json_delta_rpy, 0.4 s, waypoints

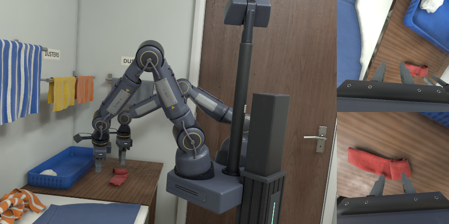R 507 158 81, 3 -1 -100, 90 -43 4, 40. L 366 396 135, 32 -19 -93, 79 -48 38, 33. Base. Camera -678 1130 552, 67 -73 -13, -73 -68 8

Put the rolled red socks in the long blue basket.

{"right": {"position": {"x": -65.7, "y": -105.4, "z": 76.3}, "rotation": {"roll": -1.7, "pitch": -3.6, "yaw": 8.7}}, "left": {"position": {"x": 93.0, "y": -110.3, "z": -11.7}, "rotation": {"roll": 2.7, "pitch": 5.9, "yaw": 7.1}}, "base": {"forward": 0.1, "left": 0.0, "turn_left": 0.0}}
